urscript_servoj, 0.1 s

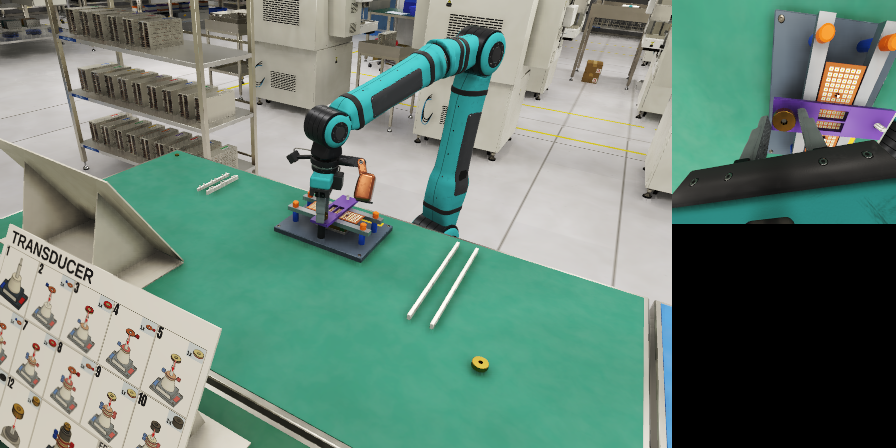R joints 40 -9 117 0 72 -129, 432 -316 884, 0 -1 -100, -100 2 0, 39. Camera 1453 -149 1460, -86 -11 -50, -16 99 6
servoj([0.7050, -0.1634, 2.0456, -0.0010, 1.2506, -2.2528])
rq_move(166)

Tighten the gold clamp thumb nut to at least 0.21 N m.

servoj([0.7065, -0.1619, 2.0447, -0.0008, 1.2536, -2.2729])
